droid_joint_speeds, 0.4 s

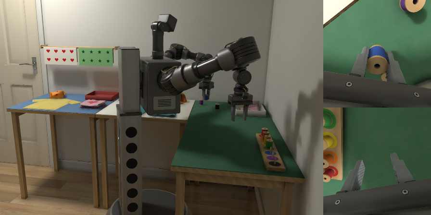R joints 131 49 -122 136 -72 18 82, 389 -324 908, 0 0 -100, -100 0 0, 51. L joints 113 52 -123 95 -74 13 62, 521 438 838, 0 0 -100, 93 36 0, 31. Torso joints 604. Base. Camera -326 -1637 1332, 23 94 -25, 97 -23 1

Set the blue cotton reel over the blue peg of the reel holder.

[0.00, 0.00, 0.00, 0.00, 0.00, 0.00, 0.00, 0.54, 0.01, -0.28, 0.07, 0.05, 0.03, 0.08, 0.41, 0.80, 0.001, 0.000, 0.000, 0.000]
